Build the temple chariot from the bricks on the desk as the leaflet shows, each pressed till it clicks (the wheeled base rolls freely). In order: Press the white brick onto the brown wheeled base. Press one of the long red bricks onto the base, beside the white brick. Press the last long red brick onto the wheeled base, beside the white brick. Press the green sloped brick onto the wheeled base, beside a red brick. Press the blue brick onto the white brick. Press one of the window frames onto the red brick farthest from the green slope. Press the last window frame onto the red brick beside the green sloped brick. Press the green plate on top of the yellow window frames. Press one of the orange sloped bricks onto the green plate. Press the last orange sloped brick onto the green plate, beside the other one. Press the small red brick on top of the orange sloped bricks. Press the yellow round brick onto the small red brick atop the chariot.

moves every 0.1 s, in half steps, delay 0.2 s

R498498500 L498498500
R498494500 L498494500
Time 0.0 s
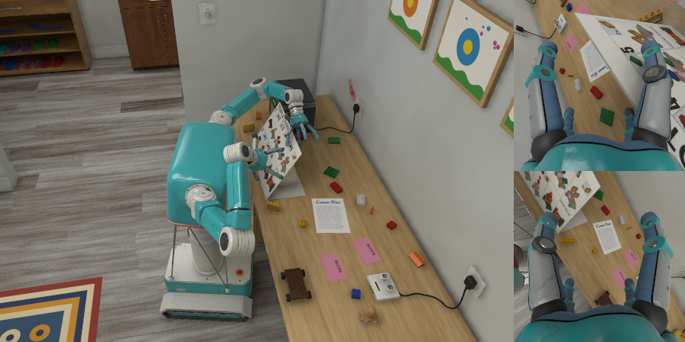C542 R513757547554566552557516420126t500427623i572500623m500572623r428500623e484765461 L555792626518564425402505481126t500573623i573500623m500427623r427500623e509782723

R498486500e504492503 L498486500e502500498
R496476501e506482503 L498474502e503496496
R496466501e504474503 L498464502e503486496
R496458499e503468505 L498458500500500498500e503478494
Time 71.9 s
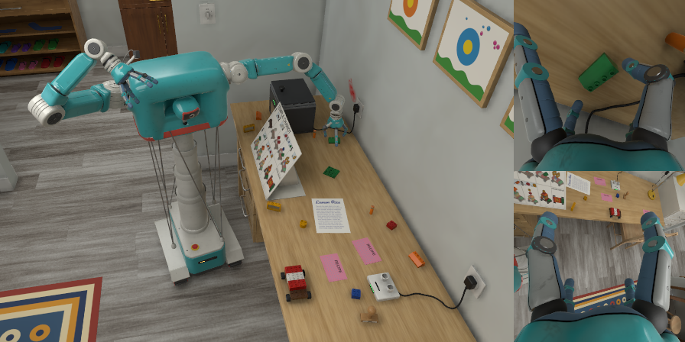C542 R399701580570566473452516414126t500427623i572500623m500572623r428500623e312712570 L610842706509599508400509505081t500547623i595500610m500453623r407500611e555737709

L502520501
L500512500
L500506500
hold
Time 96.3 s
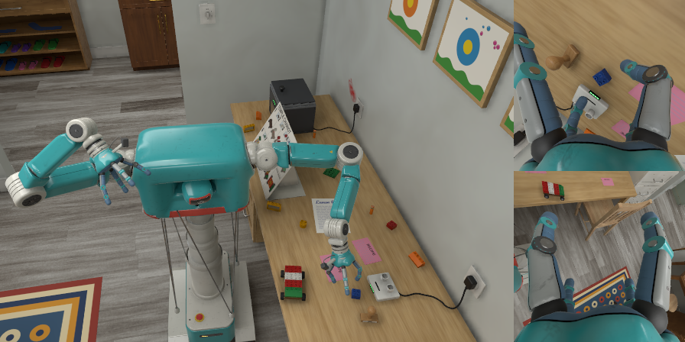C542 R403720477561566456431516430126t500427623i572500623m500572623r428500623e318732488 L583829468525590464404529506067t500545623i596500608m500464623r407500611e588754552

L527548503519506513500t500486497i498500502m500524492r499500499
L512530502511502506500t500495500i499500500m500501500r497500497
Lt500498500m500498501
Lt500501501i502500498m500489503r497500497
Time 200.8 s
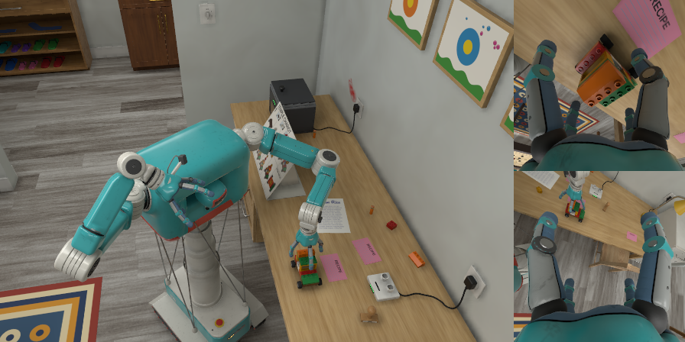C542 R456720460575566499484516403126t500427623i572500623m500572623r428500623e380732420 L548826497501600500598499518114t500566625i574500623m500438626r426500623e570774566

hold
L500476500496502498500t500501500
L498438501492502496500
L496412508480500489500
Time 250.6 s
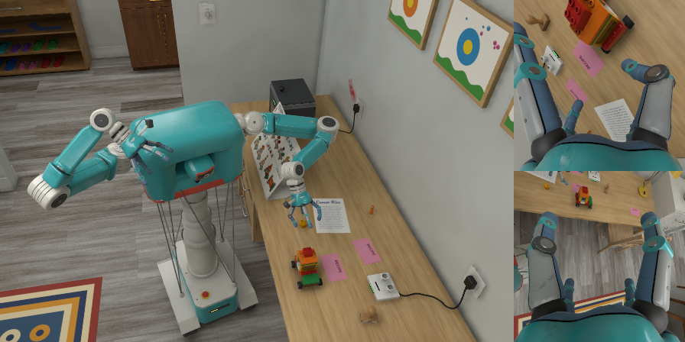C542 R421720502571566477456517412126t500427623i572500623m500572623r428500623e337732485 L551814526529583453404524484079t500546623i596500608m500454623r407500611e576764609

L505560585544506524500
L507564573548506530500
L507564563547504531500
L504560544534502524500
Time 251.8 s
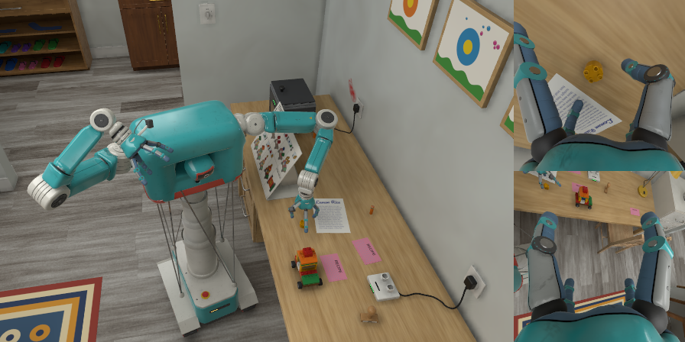C542 R421720502571566477456516412126t500427623i572500623m500572623r428500623e337732485 L553841556500600500400500497079t500546623i596500609m500454623r407500611e575763621

L501526488t500488500m500512500
L499528494500500500500t500489500m500512500
L501522498t500489500m500512500
L500514500t500489500m500512500
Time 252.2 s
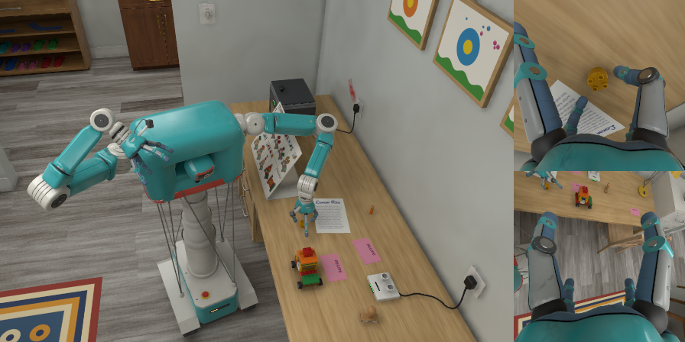C542 R422720501571566477456516412126t500427623i572500623m500572623r428500623e337732485 L553846554501600500400501496053t500532623i596500609m500466623r407500612e575767619

L500506500t500489500m500512500
L499500502t500497500m500504499
Lt500488494i498500501m500518491r498500498
Lt500476485i496500503m500534476r501500500
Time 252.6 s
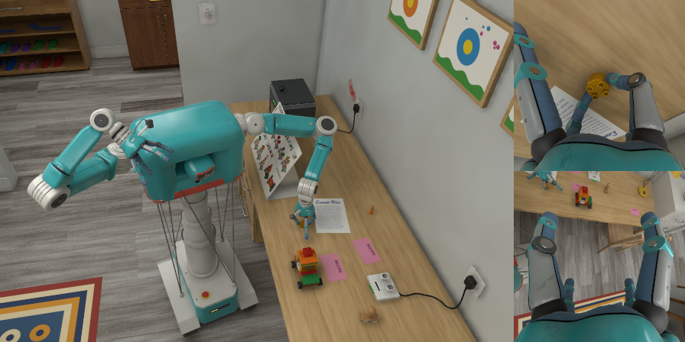C542 R422720501571566477456516412126t500427623i572500623m500572623r428500623e337732485 L553849554500600500400500497028t500520623i596500609m500478624r407500612e575769618

Lt500468476i495500504m500542463r503500502
Li495500504r504500503
Li495500504r503500502
Li495500504
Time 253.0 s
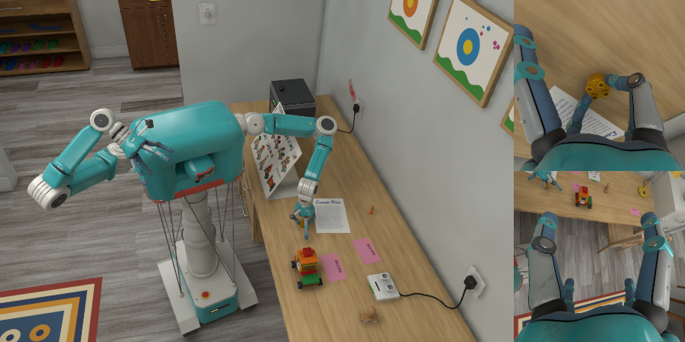C542 R422720501571566477456516412126t500427623i572500623m500572623r428500623e337732485 L553849554500600500400500497024t500518622i592500612m500480622r412500615e575769618

Li494500504r501500500
hold
Li494500504
Li494500503
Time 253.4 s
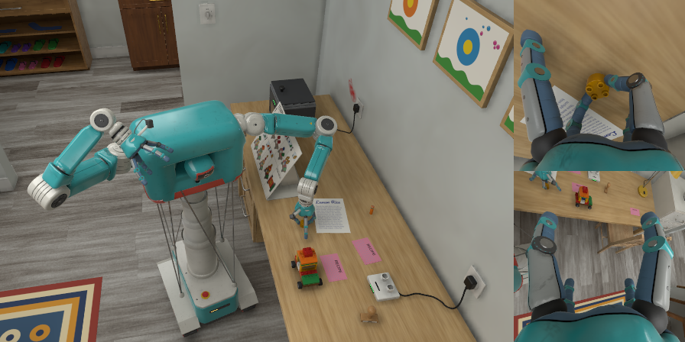C542 R422720501571566477456516412126t500427623i572500623m500572623r428500623e337732485 L553849554500600500400500497024t500518621i586500617m500480622r418500619e575769618

L500494500
L499466494495498496500
L497428488489496491500i496500502
L495408471475492483500
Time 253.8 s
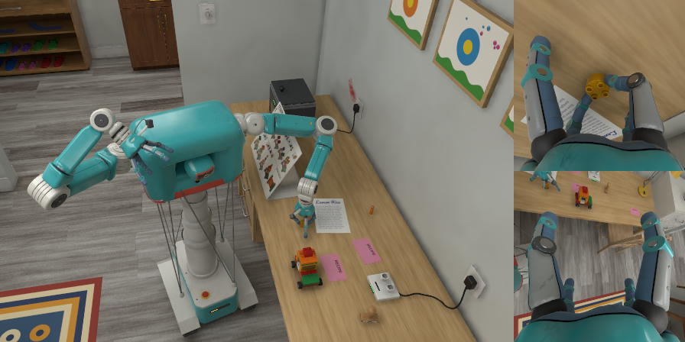C542 R422720501571566477456516412126t500427623i572500623m500572623r428500623e337732485 L553848554501600500400501496024t500518621i579500620m500480622r420500620e575769618

L494406452460488477500
L493414437452484473500
L493422424450480476500
L492428413457480487500e503514460
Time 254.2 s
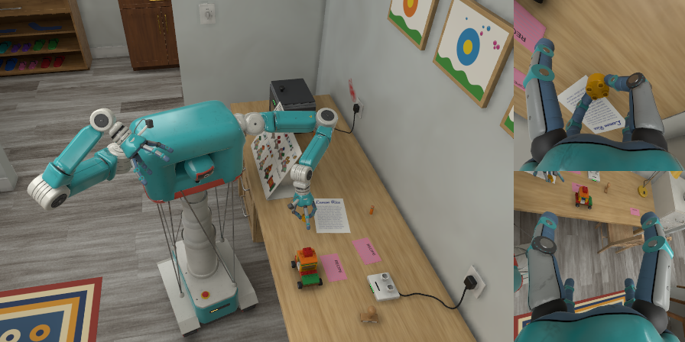C542 R421720502571566477456516412126t500427623i572500623m500572623r428500623e337732485 L553829545516596477402513487024t500518621i576500622m500480622r420500620e576761620

L492434405466480499500
L493440398480480510500
L495446395494478521500
L497460396515478529500
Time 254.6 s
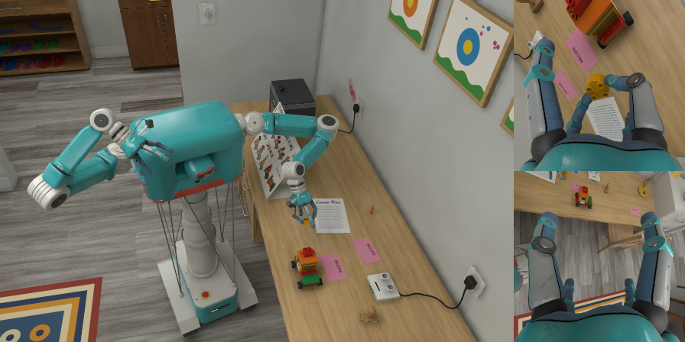C542 R421720502571566477456516412126t500427623i572500623m500572623r428500623e337732485 L552815527528585455406515470024t500518621i576500622m500480622r420500620e576763612

L496472404534480534500
L495484418543484533500
L497496432545486530500
L498514453538488522500
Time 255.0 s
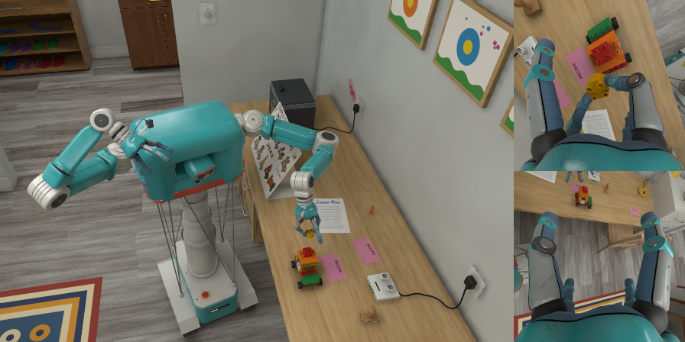C542 R422720501571566477456516412126t500427623i572500623m500572623r428500623e337732485 L550806502514595472411499454024t500518621i576500622m500480622r420500620e572766587

L499530469527492514500
L502526484512496507500
L502510494503498502500
L502500501
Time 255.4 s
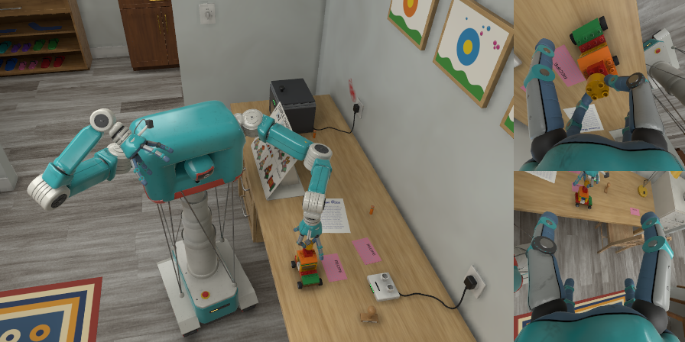C542 R421720501571566477456516412126t500427623i572500623m500572623r428500623e337732485 L549810493500600497415499447024t500518621i576500622m500480622r420500620e561766566

hold
hold
L499498504
L498500509500498500500
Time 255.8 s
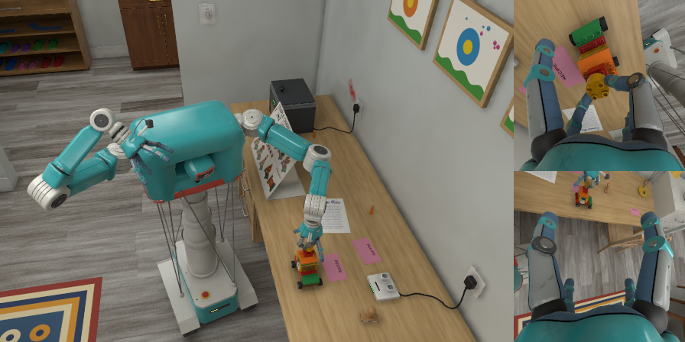C542 R421720501571566477456516412126t500427623i572500623m500572623r428500623e337732485 L549811493499600499415499447024t500518621i576500622m500480622r420500620e560766564

L497506508
L499510504
L499510502
L499508502
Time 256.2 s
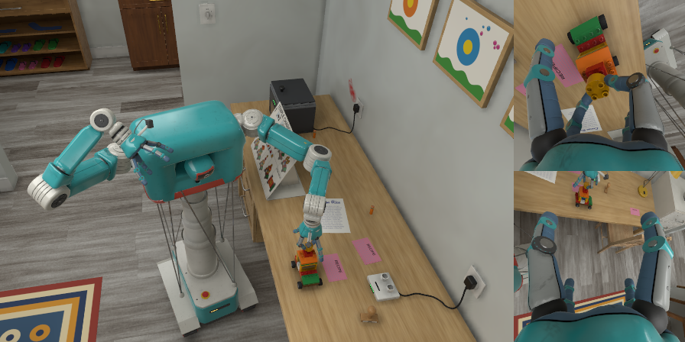C542 R422720501571566477456516412126t500427623i572500623m500572623r428500623e337732485 L549813494499600499416499446024t500518621i576500622m500480622r420500620e561767565

L499504502
L500504500
hold
hold
